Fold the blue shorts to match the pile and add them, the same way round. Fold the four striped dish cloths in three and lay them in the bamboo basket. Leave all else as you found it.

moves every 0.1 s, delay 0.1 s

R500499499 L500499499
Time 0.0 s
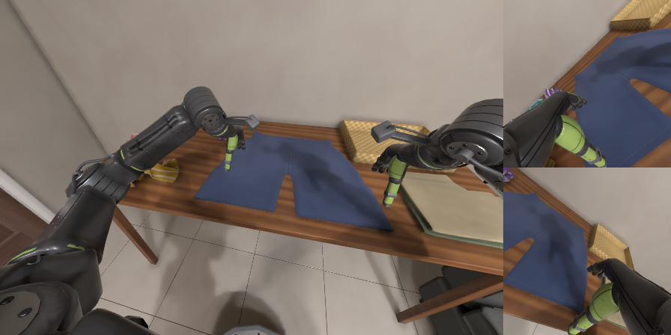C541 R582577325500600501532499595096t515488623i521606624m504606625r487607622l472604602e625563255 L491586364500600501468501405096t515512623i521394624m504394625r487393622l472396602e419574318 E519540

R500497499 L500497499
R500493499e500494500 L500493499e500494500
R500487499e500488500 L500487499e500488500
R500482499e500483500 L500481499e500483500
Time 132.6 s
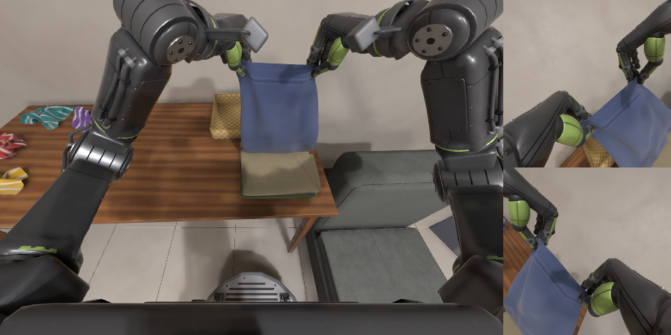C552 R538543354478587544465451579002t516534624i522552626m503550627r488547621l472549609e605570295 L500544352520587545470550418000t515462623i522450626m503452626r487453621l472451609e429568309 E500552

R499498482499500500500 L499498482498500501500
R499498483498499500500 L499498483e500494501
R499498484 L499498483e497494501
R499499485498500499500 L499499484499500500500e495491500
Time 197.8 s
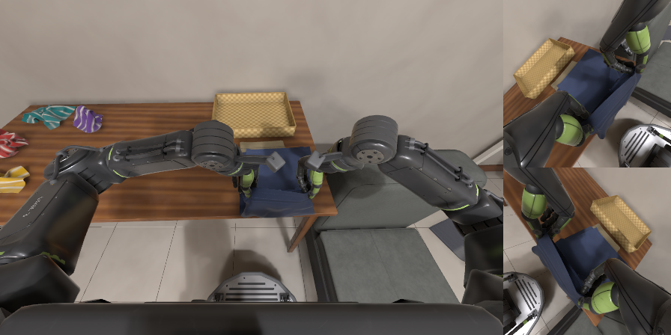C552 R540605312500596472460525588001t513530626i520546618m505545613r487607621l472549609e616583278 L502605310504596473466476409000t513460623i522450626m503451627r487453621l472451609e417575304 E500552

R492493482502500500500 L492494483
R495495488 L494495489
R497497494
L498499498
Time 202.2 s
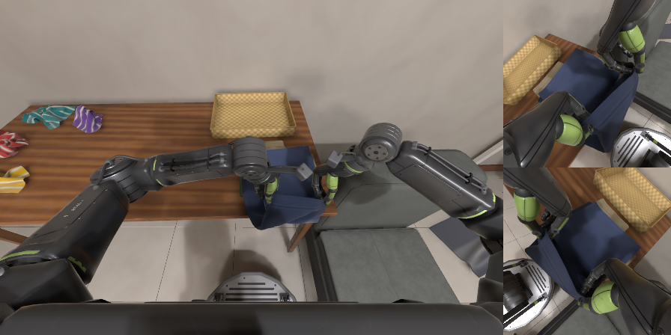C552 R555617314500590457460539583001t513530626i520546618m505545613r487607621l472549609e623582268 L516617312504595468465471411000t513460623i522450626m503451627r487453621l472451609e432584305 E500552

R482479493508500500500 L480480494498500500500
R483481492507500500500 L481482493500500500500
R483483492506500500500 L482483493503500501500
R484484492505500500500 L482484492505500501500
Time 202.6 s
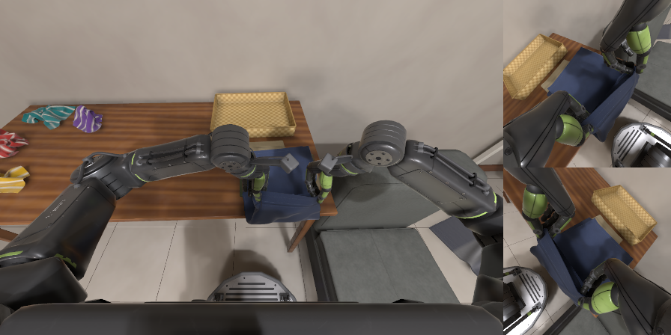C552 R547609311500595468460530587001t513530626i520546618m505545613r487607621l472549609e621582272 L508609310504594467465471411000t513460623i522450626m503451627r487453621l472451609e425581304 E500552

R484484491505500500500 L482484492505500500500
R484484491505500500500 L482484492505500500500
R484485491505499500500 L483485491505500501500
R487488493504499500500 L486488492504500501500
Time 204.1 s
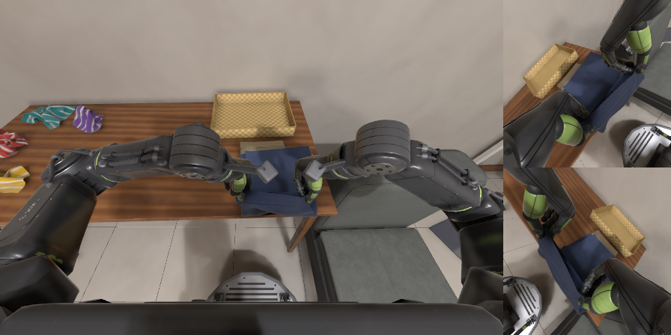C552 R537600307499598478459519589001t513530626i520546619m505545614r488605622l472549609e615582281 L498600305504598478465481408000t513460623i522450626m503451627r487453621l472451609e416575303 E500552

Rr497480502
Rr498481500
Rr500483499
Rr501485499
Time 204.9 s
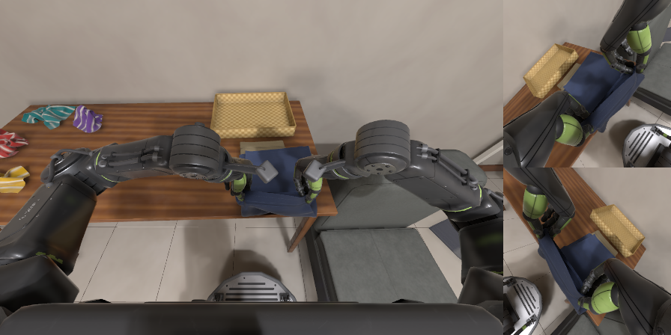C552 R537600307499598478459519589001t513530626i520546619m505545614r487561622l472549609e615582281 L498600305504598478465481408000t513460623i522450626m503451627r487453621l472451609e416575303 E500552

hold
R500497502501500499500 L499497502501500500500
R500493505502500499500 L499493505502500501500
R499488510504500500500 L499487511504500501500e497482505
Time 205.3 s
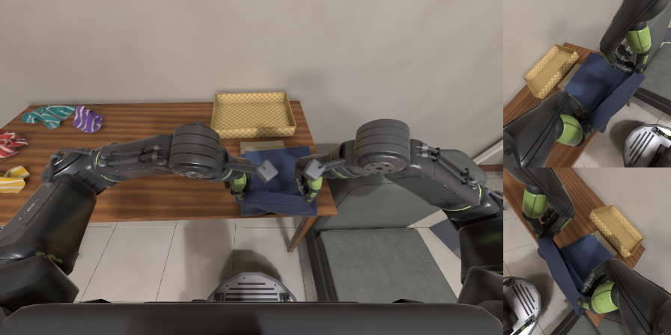C552 R537599308499598479460518590001t513530626i520546619m505545614r487557622l472549609e615582282 L498599306504598479465482408000t513460623i522450626m503451627r487453621l472451609e416575303 E500552

R499484515505500500500 L499483515505500500500e495474505
R500481517506500500500 L498481517506499500500e496477504
R500479518507500500500 L498480518507499500500e498483503
R500480518507500500500 L499479518507500500500
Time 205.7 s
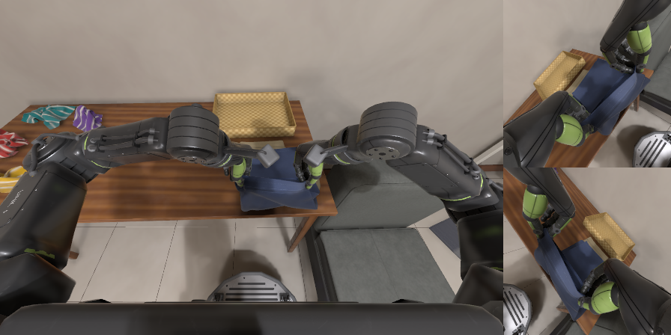C552 R537592314499599487460511591001t513530626i520546619m505546614r487557622l472549609e613579285 L498592313503599487466489407000t513460623i522450626m503451627r487453621l472451609e415567305 E500552

R499482517506500500500 L499480517506500500500
R499486512504500499500 L499486513504500500500
R500490508503500499500 L499491508503500500500
L499495504
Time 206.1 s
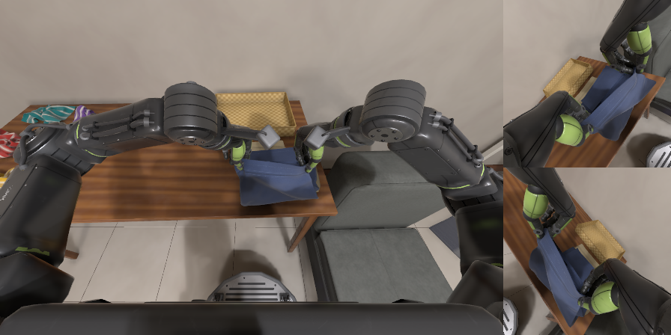C552 R536586321499600495460504591001t513530626i520546619m505546614r487557622l472549609e611576288 L498586320503600494466495406000t513460623i522450626m503451627r487453621l472451609e415562306 E500552

hold
hold
hold
B501500500
B508500500
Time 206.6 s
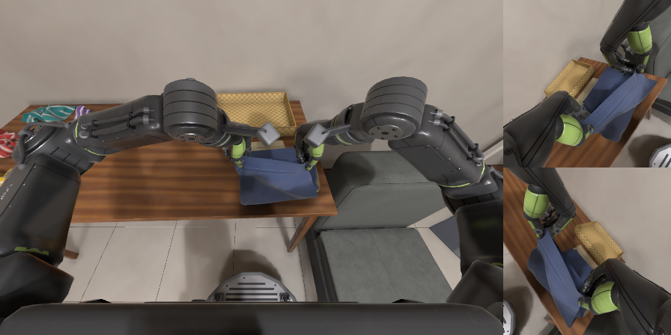C552 R536585322499600496460503591001t513530626i520546619m505546614r487557622l472549609e611575288 L498585320503600495466496406000t513460623i522450626m503451627r487453621l472451609e415561306 E500552

B520500500
B532501500
B538501500
B536501499
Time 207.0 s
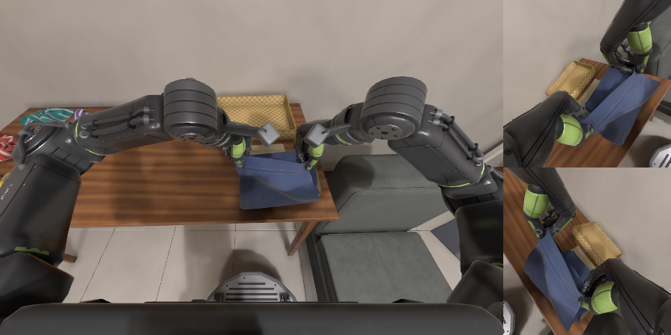C552 R536585322499600497460503591001t513530626i520546619m505546614r487557622l472549609e611576291 L498585321503600496466497406000t513460623i522450626m503451627r487453621l472451609e415561308 E500552

B525500499
hold
hold
hold
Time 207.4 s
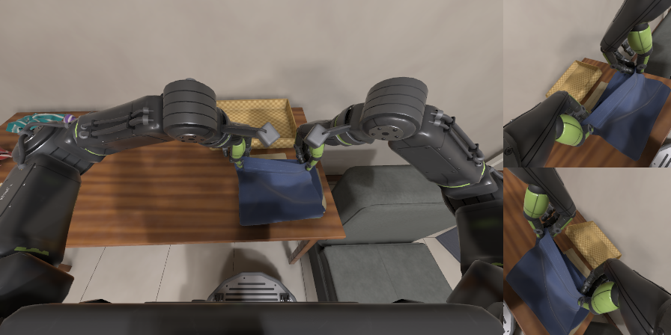C553 R536586320499600495460504591001t513530626i520546619m505546614r487557622l472549609e611575285 L498586319503600494466495406000t513460623i522450626m503451627r487453621l472451609e416561303 E500552

hold
hold
hold
R500500501
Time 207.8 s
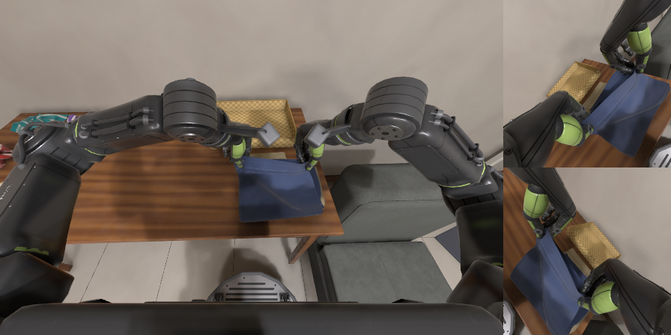C552 R536585322499600496460503591001t513530626i520546619m505546614r487557622l472549609e611575289 L498585321503600495465496406000t513460623i522450626m503451627r487453621l472451609e415561307 E500552

hold
L499498497
hold
R499499499
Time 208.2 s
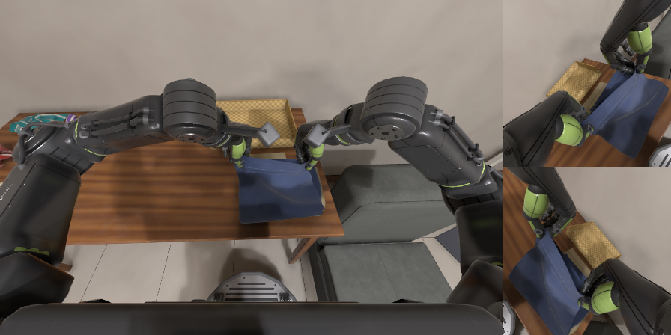C552 R536585321499600496460503591001t513530626i520546619m505546614r487557622l472549609e611575289 L498585320503600495466496406000t513460623i522450626m503451627r487453621l472451609e415561306 E500552

R499499500
R500501501 L499501501
R500503503499500500500 L499503503499500500500
R500506507497500500500 L499506507497500500500
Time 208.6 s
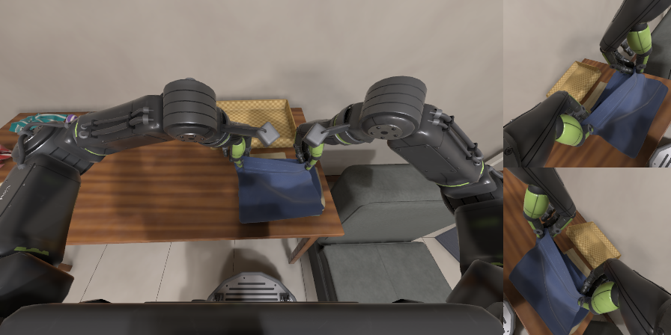C552 R536585322499600496460503591001t513530626i520546619m505546614r487557622l472549609e611575289 L498585321503600495466496406000t513460623i522450626m503451627r487453621l472451609e415561306 E500552

R499510512496500500500 L499510512496500500500
R499514516495500500500 L498514516496500499500
R498515517495500500500 L498515517495500499500
R498515517495500499500 L498515517495500500500
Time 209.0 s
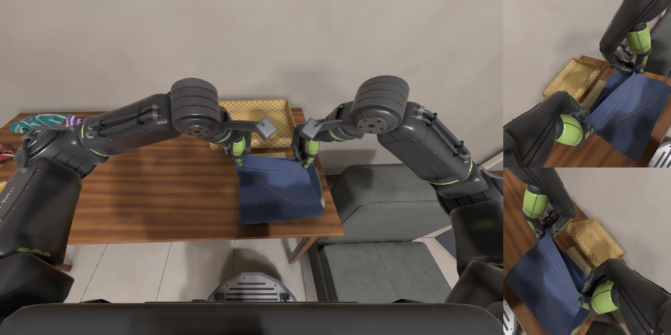C552 R536589327499600490460508591001t513530626i520546619m505546614r487557622l472549609e610577289 L498589325503599490465492407000t513460623i522450626m503451627r487453621l472451609e414564305 E500552

R499515517495500499500 L498515517495499500500
R499515516495500500500 L498515517495499499500
R499515516495500500500 L499515518495500499500
R499515517495500500500 L499515518495500500500
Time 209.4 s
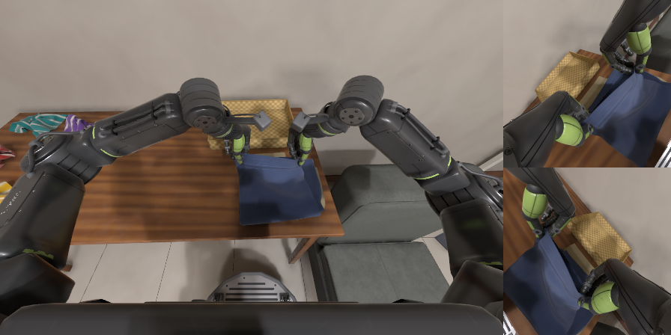C552 R535596334499598482460516590001t513530626i520546619m505546614r487557622l472549609e607580290 L497596332504598481466484407000t513460623i522450626m503451627r487453621l472451609e414567304 E500552

R499515517495500500500 L499515517495500500500
R500516516495500500500 L499516517495500500500
R499516516495500500500 L498516517496500500500
R499516517495500500500 L498516517496500499500
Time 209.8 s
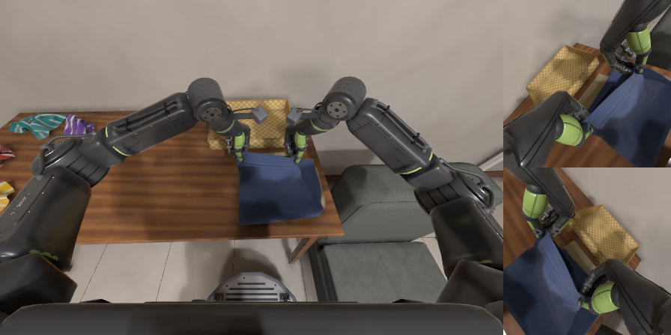C552 R535602341499597475460523589001t513530626i520546619m505545614r487557622l472549609e603581292 L497603340504596474465477409000t513460623i522450626m503451627r487453621l472451609e416570304 E500552

R499515517495500499500 L499516517495500499500
R499515516495500499500 L499516517495499500500
R499516516495500500500 L499516517495499500500
R500516517495500500500 L499516517495500500500
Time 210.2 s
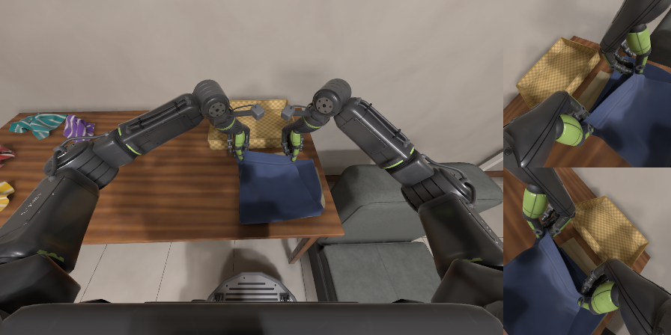C552 R535609348500594467460530586001t513530626i520546619m505545613r487557622l472549609e598582295 L496609347505594466466470411000t513460623i522450626m503451627r487453621l472451609e420573305 E500552

R500515517495500500500 L499516517496500500500
R500515516496500500500 L499516517496500500500
R499515516496500499500 L498516517495500500500
R499515516495500499500 L499516516495500500500
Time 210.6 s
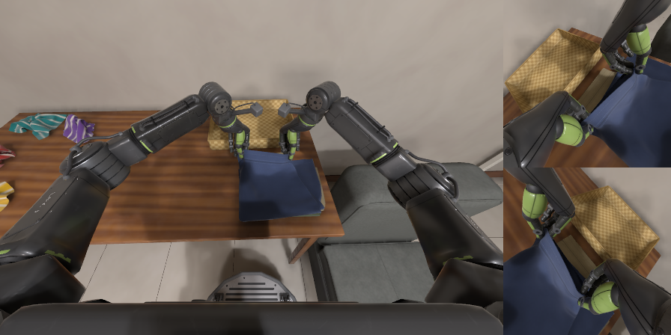C552 R535616356499592460460537584001t513530626i520546618m505545613r487557622l472549609e593583298 L496616354505591459465463414000t513460623i522450626m503451627r487453621l472451609e425574306 E500552

R500515515495500500500 L499515516496500500500
R500512512497500500500 L499513513497500500500
R500508508498500500500 L499509509498500500500
R500504504 L499504504
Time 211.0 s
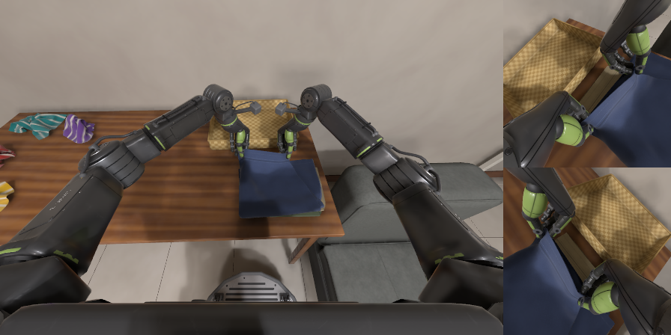C552 R534622362500588453460543581001t513530626i520546618m505545613r487557622l472549609e586582302 L496622360505588453465457417000t513460623i522450626m503451627r487453621l472451609e432575308 E500552

L499501501
hold
hold
hold
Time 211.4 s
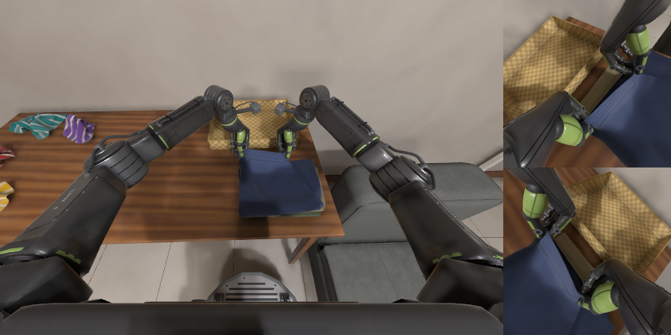C552 R534624363500588453460543581001t513530626i520546618m505545613r487557622l472549609e584582303 L496623362505588452465457417000t513460623i522450626m503451627r487453621l472451609e433575308 E500552

R500500500 L499501500
R500501503499500500500 L499502502499499500500
R500502506 L499503504
R500503509498500499500 L499504506498500500500
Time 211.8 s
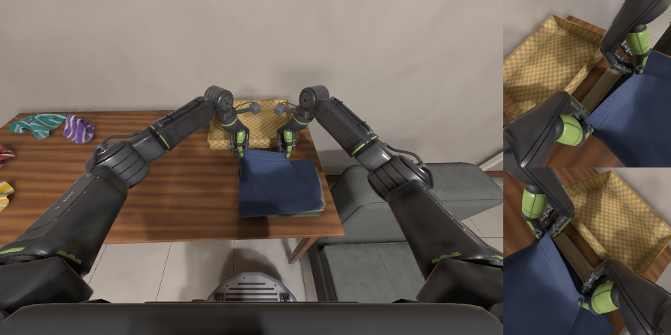C552 R534624364500588452460544580001t513530626i520546618m505545613r487557622l472549609e583582303 L496624363506587452466456417000t513460623i522450626m503451627r487453621l472451609e434575308 E500552

R500504510 L499505507
R499504510499500500500 L499505507499500501500
R500503507499500500500 L499504505499499501500
R500501504 L499502502
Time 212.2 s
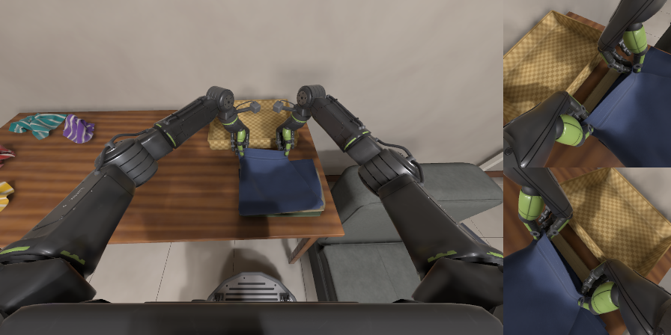C552 R534627369500586449460546579001t513530626i520546618m505545613r487557622l472549609e578579305 L496627366505586449466454418000t513460623i522450626m503451627r487453621l472451609e438575309 E500552

L499500500500500500500
hold
hold
hold
Rt502495498i501527508m499524512r500509499l499516500 Lt507465480i496524487m502512492r500498500l500498500
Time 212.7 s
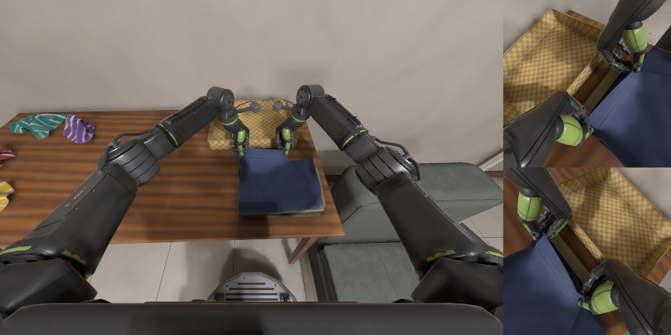C552 R534627370500586449460546579001t513530626i520546618m505545613r487557622l472549609e576579306 L496627366505586449466453418000t513460623i522450626m503451627r487453621l472451609e440575309 E500552

Rt502494497i501532508m499529513l499520500 Lt504484493i498508496m501499497r500491501l499491501
Rt502492497i501528505m499534511r500510500l500517500 Lt502507500i499487500m501487500r498480502l499480501
Rt500496499i500504500m500508502 Lt502516502i499483501m500485500r500481500l500480500
Rt500500501i500494499m500496499l501504500 Lt503519502i499482499m500484499r501488499l502488499
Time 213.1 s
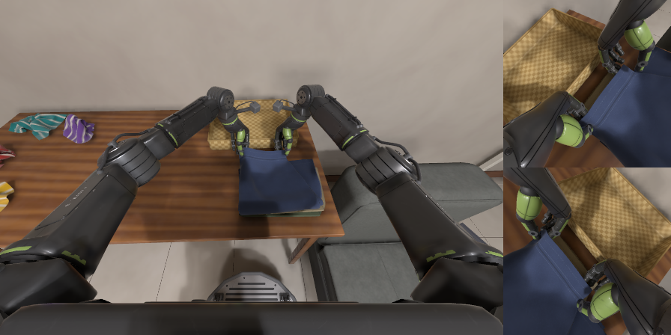C552 R534627370500586449460546579039t515524623i521577626m504578627r487568621l471568610e576579306 L496627366505586449466453418004t514461622i521443626m504442626r486439623l471436610e440575309 E500552

Ri500492499m500491498 Lt501512502i500491499m500491499r502495499
Rt500501501 Lt500503500i500498499r501498500
Lm501500500r500499500
Lm500501500
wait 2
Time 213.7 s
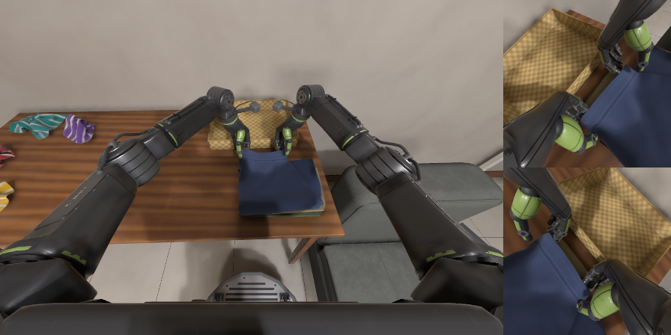C552 R534627370500586449460546579030t515525625i521569625m504569625r487569622l472571610e576579306 L496627366505586449466453418029t515476624i521431625m504431625r487431622l473429609e440575309 E500552

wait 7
R500499500502500500500 L499498501502500500500
R500499501505500500500 L499498504505500500500
R500498503508500500500 L500497507509500500500
R499495504512499501500 L500495509512501500500e491497500
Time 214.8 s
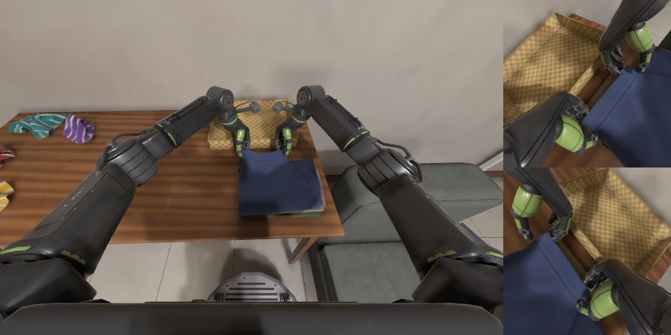C552 R534627370500589454460543581030t515525625i521569625m504569625r487569622l472571610e577579306 L496627368505588453466458416029t515475624i521431625m504431625r487431622l473429609e439575309 E500552

R500490506514499501500 L499489510514501500500
R500485506515500501500 L499483509514500500500
R499479505514500501500 L500479505514499500500
R499477503513500500500 L499478502513500500500
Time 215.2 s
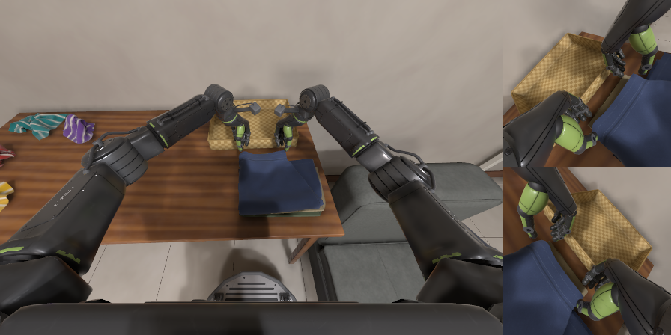C552 R534623374499596473459524588029t515525625i521569625m504569625r487569622l472571610e584582303 L496622373504596472466475409029t515475624i521431625m504431625r487431622l473429609e433573308 E500552

R500479501509500500500e510495498 L497479500510501501500
R501481499505500500500e508493499 L496481499506501501500
R503482499504500500500 L495482499503501500500
R504482498503500500500 L492482499503501500500
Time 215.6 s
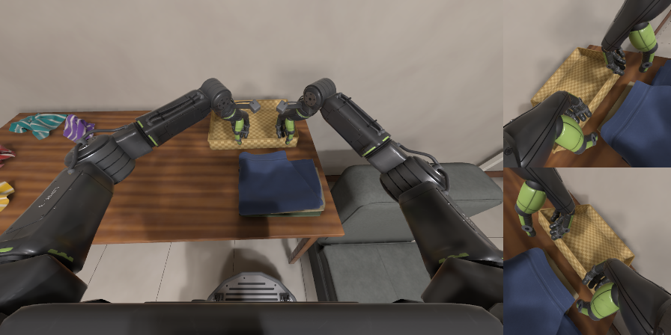C552 R534614375499599485459514590029t515525625i521569625m504569625r487569622l472571610e589580301 L495614374503599485465487407029t515475624i521431625m504431625r487431622l473429609e428571308 E500552

R506482497503500500500 L490482497503501501500
R507482496503500500500 L489482496503501501500
R509482496503500500500 L487482496503501501500
R510483495503500500500 L486483495503501500500
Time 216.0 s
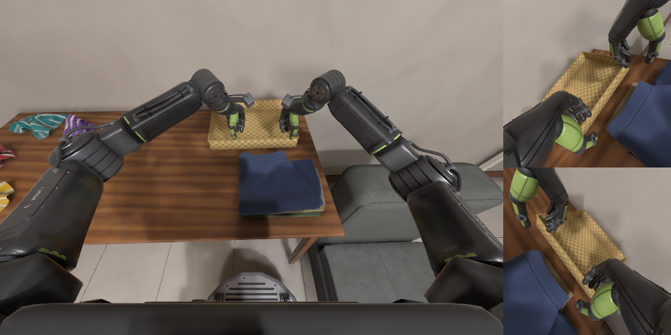C552 R537607375499599490459509591029t515525625i521569625m504569625r487569622l472571610e592579300 L490607374502599489464491407029t515475624i521431625m504431625r487431622l473429609e423568307 E500552

R511484494503500500500 L484484494503501500500
R512484494503500500500 L482484493503501501500
R513484493503500500500 L481484491504501501500
R514484491503500499500 L480485489503501501500
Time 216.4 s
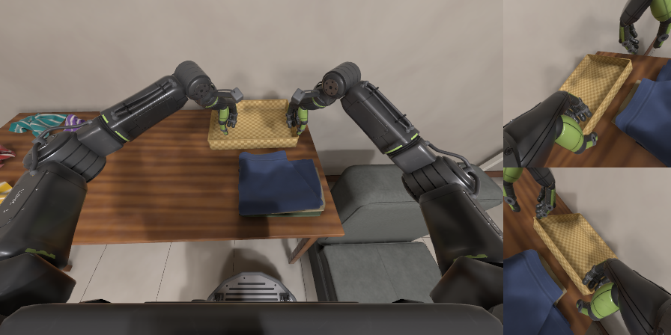C552 R542600373499600495459505591029t515525625i521569625m504569625r487569622l472571610e598577298 L483600371501600494462495407029t515475624i521431625m504431625r487431622l473429609e416566305 E500552

R515485490503500499500 L479486488503501500500
R514486491503500500500 L479486488503501500500
R511490492502500500500 L484490490
R507494494501500500500 L490494493501501501500
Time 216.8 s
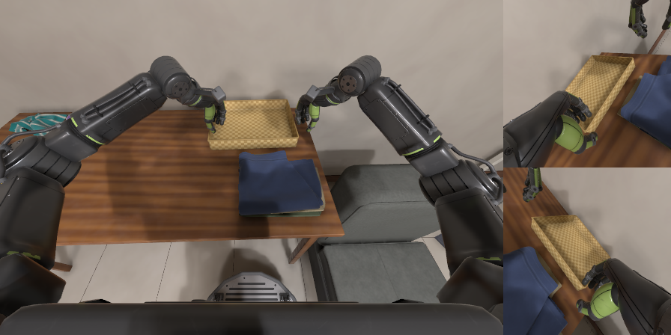C552 R549595370500600499459501591029t515525625i521569625m504569625r487569622l472571610e604576295 L474595367501600499461500408029t515475624i521431625m504431625r487431622l473429609e407565300 E500552

R504497497 L495497496
L498498498500500500500
hold
hold
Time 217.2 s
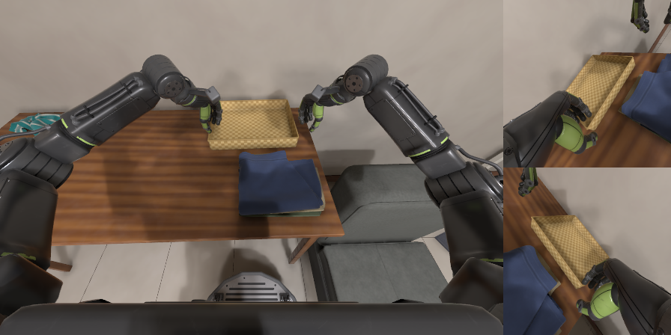C552 R550594369500600500459500591029t515525625i521569625m504569625r487569622l472571610e606575293 L472594366500600500461500408029t515475624i521431625m504431625r487431622l473429609e404564298 E500552

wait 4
L500500500
hold
L500499499
hold
R500498497t500493500i500507500m500507500r500508500l500508500 L498498497t500507500i500493500m500492500r500493500l500492500
